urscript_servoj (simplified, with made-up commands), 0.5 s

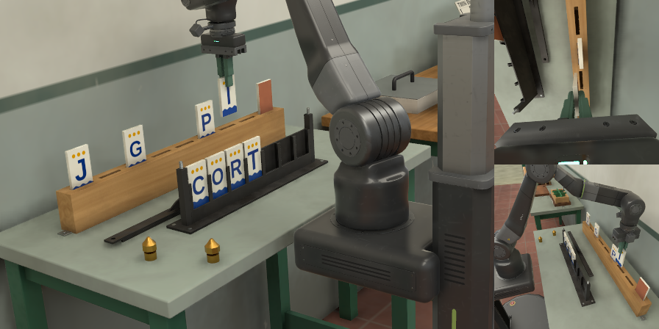R joints 16 42 61 0 77 74, 611 -222 214, 0 0 -100, 100 1 0, 7. Torso joints 452. Base. Camera -732 1320 671, 61 -73 -32, -78 -62 -7
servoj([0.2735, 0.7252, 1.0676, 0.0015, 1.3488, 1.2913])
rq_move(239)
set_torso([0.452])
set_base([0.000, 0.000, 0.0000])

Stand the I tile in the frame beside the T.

servoj([0.2295, 0.4400, 1.4266, 0.0016, 1.2776, 1.3350])
rq_move(241)
set_base([0.000, 0.000, 0.0001])
